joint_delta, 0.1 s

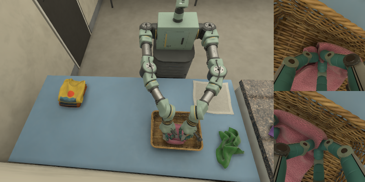R joints 91 -1 -107 32 -102 68 -74, 759 -36 857, 41 11 -90, 3 -99 -11, 1, tips 0 -17 144, 7 -1 146, -3 0 145. L joints 89 7 -97 41 -111 69 -15, 757 62 857, 42 -16 -90, 75 -50 44, 5, tips 0 10 145, 3 -7 145, -13 -1 146. Torso joints 281. Base. Camera 974 -146 1835, -49 -11 -87, -10 99 -7

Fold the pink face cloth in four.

R502506499513498498508536t500527483i463483465m533482466 L500500499501499500502533t500471479i470523467m540516465 B500500500
